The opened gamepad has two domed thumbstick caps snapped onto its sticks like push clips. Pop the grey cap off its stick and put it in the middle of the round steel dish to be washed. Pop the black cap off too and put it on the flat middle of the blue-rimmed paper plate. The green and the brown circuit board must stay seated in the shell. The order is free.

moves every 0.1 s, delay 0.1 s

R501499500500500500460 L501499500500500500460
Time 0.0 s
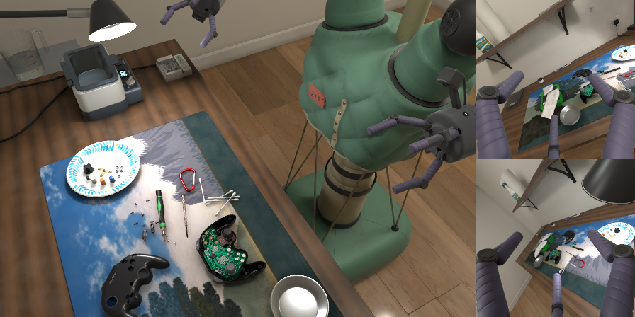C551 R474620447464507407408513536102e524535525 L560616350407507465465501594102e625529398

R502502493501500499460 L496502499500500497460
R504506481503499498460 L487507498501501493460
R507512465505499496500 L476512496502501488500
R509517451507498494460 L469517494503502484460
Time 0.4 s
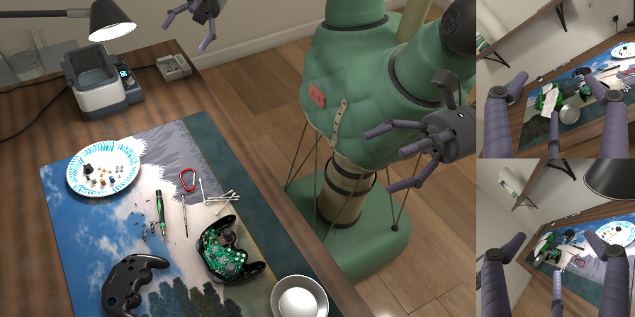C551 R475621443465509407408514536087e523536524 L557618350407511465465502594083e625529399

R511521442509498493460 L465520493503502481460
R512523438510498493460 L464522492503502480461
R512525437510498493460 L464523493503502480500
R513526437510498493460 L464523493503502480500
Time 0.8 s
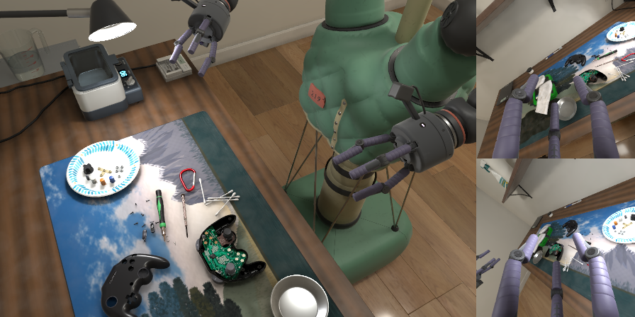C551 R478629424468521407408517535060e519537514 L545625347411532468468506595062e626528399

R512526438510498493460 L464523494503502480500
R512526438510498492460 L465524494503503480500
R511526438510498492500 L465524494503503480500
R511527438510498492500 L466525494503504480500
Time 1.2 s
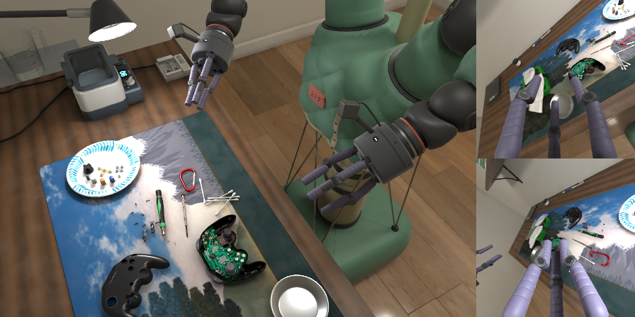C551 R482638403473534410409521535008e515540499 L532634345420553472473509596045e624530393

R511528438510498493500 L466525494503504480500
R510528439510498493500 L468526495503504481500
R510529439510498493500 L468527494502504481500
R509530440510498493500 L469528495502504481500
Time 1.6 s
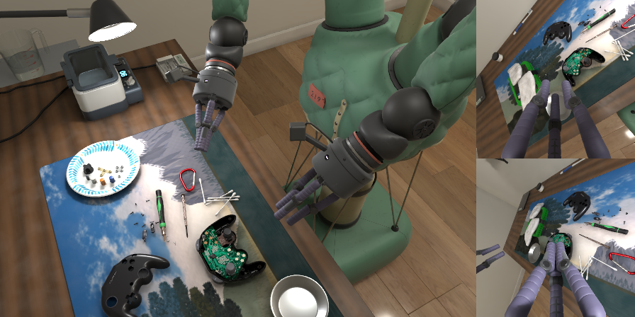C551 R485648382479547414410525535002e512545481 L521643342433571478480511597023e614533384

R509532441510498493500 L470530495502505481500
R509533442510499493500 L472531495503505481500
R507535445509499493500 L475533495502505481500
R506536449509499493500 L477534496502505481500
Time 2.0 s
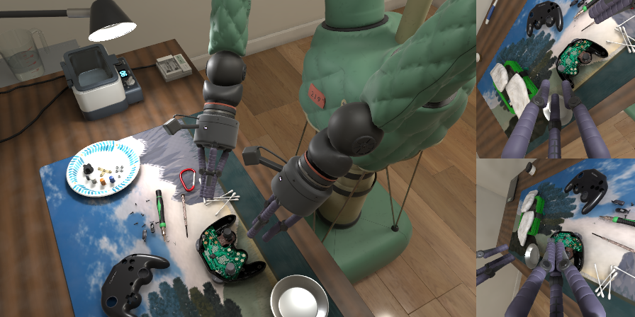C551 R488660361486558420411528537002e512553463 L510654340450585483488512599023e599537373

R504534459508499494500 L483532498502505483500
R503529469506499495500 L488527499502504487500
R501520482504499497500 L494518500501503491500
R501510492 L498509501
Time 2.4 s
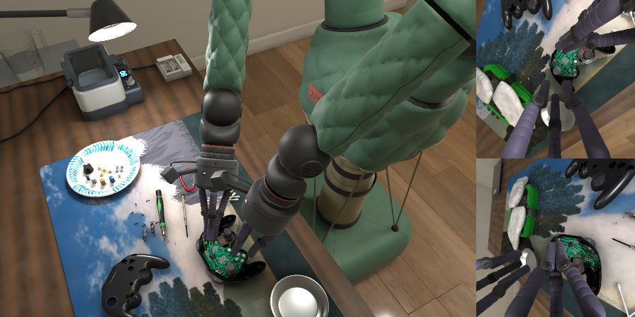C551 R489671348491566425413531538002e511563448 L505664339465593488495511599023e583542365

R500502498
hold
hold
hold
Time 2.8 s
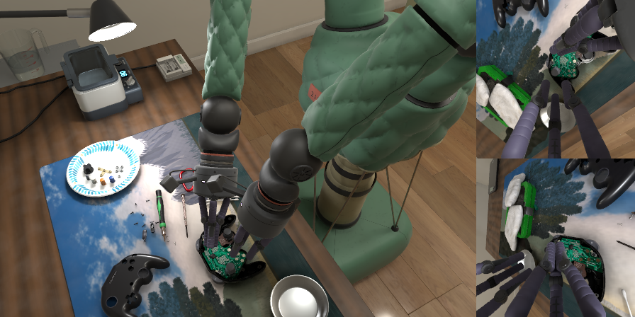C551 R489673346492567426413531538002e511566445 L504667339469594488497511599023e580544364

hold
hold
R501497502 L501497502
R501497503 L501496502
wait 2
R501498501
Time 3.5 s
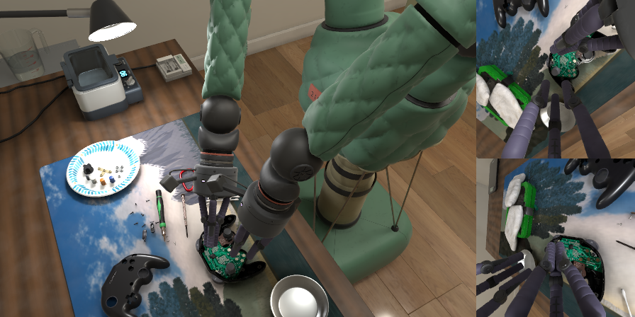C551 R489673346492567426413531538002e511565445 L504666339469594488497511599023e580544364

hold
hold
R503507496 L495510500
R504516490 L490522498
R505524487500501500500 L488531497500501500500
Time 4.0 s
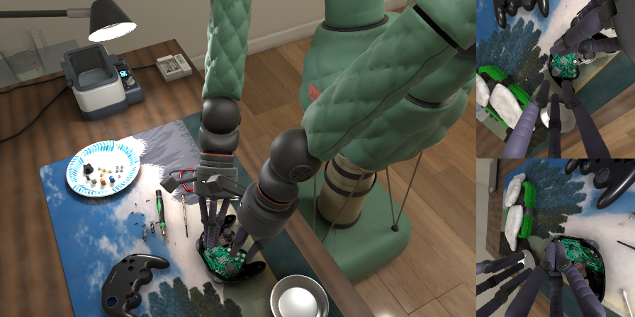C551 R490674345492567426413531538002e511566445 L503668339469594488497511599023e580544364

R504524487 L488529496
R504518493 L491522498
R505513498 L494515500
R502511500 L496509501
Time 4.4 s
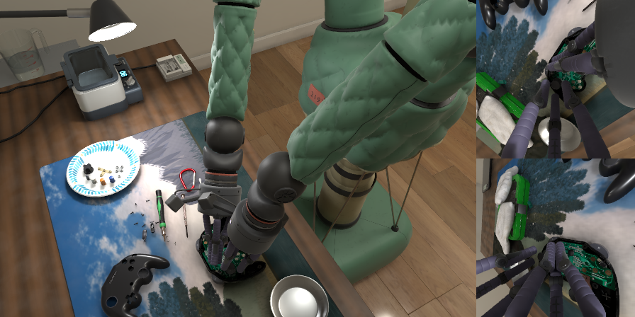C551 R491682341492567427413531539002e512574441 L500677337469594489498511599023e574553361

R502515501 L498506501
R501513501
hold
L499500499
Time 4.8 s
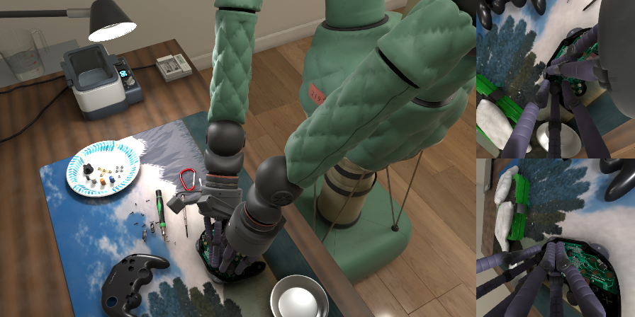C551 R491684341491566425413532538002e512576440 L499680337469594489498511599023e572555360

L499500499500500500477
hold
hold
hold
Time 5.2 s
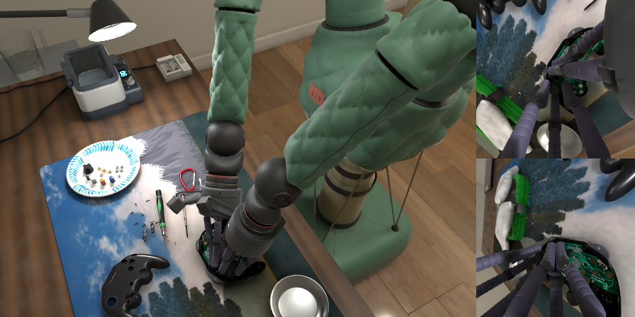C551 R491684341492566425413532538002e511577440 L499680337468594489498511599020e571556360

hold
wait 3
L501498501
L501494501
L501490501
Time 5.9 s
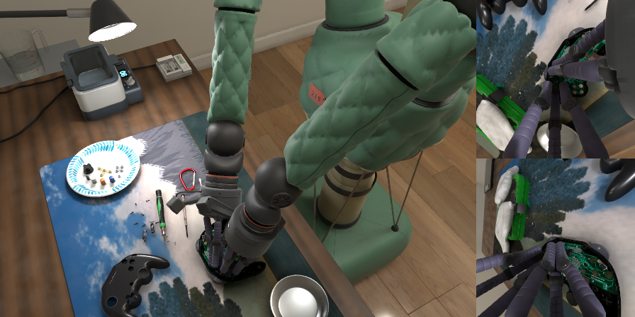C551 R491684341492566425413532538002e511577440 L499680337468594488498511599015e571556360

L501484501
L500479501
L500483501
L499493501
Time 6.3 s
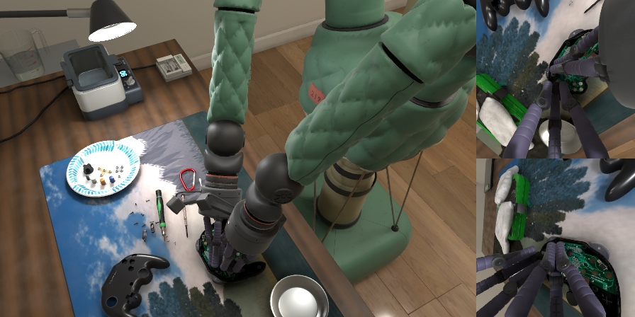C551 R491684341492566425413532538002e511577440 L499676337468594488498511599015e573553361

hold
hold
hold
hold
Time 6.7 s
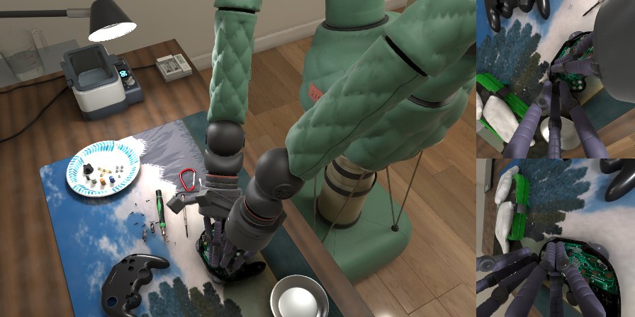C551 R491684341492566425413532538002e511577440 L499675337469594489498511599015e573552361

L499499499
hold
hold
hold
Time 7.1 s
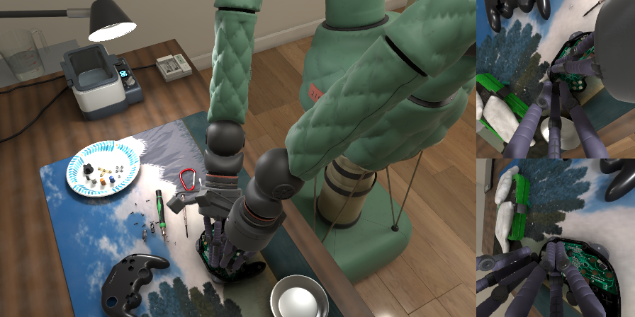C551 R491684341492566425413532538002e511577440 L498675337469594489498511599015e573552361

R502505501 L506489497500498500500
R501498501 L514480494500496500500
R500491502 L529475487500491499500
R498484503500500500500 L543478482500487499500
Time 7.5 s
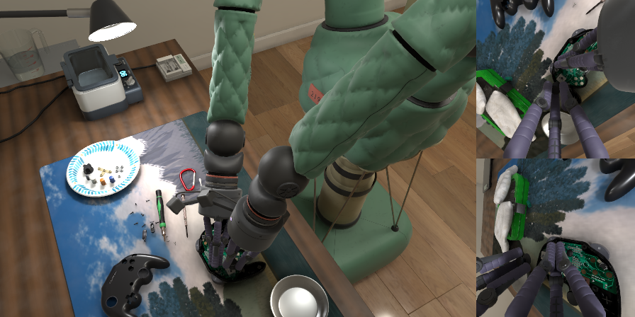C551 R491684341492567426413532538002e512576440 L501672335469594488495511599015e575550361

R496479508496496500500 L554487477500484499500
R496479514492490499500 L558497475500483499500e533495500
R496484520488486499500 L556509475501483498500e527505498
R497488524486483498500 L550517478501483498500e521510497
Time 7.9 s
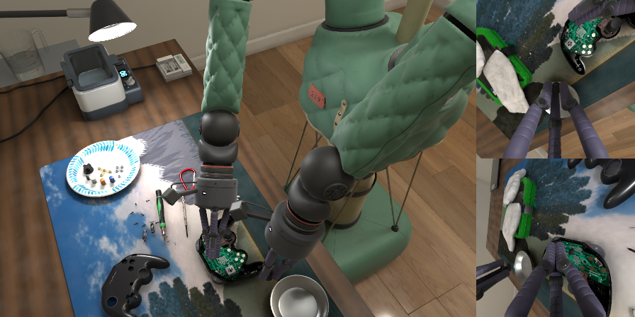C551 R490678343496563422411533532002e510572443 L518668327472594483477511597015e586544362

R497493526485482498500 L537523484500486498500
R497496527484481498500 L524523490500490499500
R497500526484481498500 L511516496
R497503523486483499500
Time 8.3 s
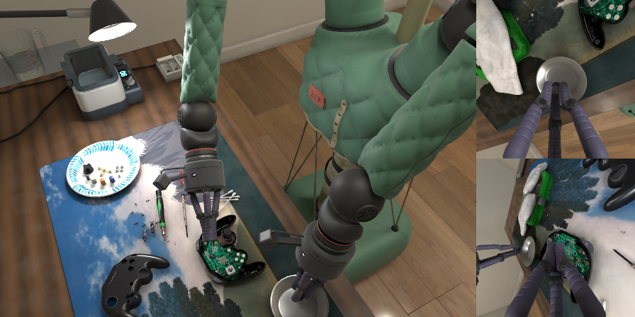C551 R488676350512551415408538510002e500574451 L530675322476595480464510593015e592548361

R499504516490488499500 L501501501
hold
hold
hold
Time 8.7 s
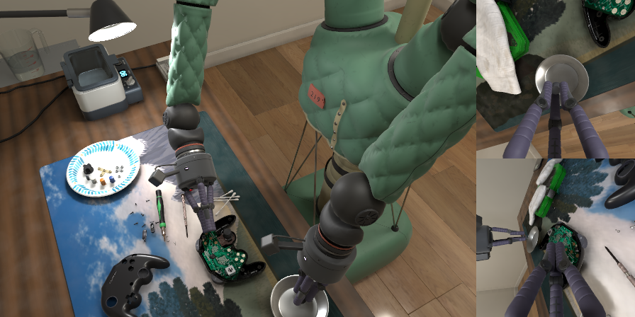C551 R488677356526539412409539490002e494582456 L531677321477595480462510592015e592550360

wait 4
L501498502
hold
hold
hold
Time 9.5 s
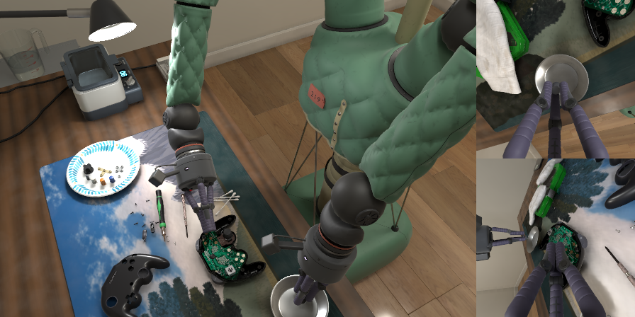C551 R488677356526539412409539490002e494582456 L531677321477595480462510592015e592550361

L500508502
L499517502
L500523502499499500500
L500521501
L501515501
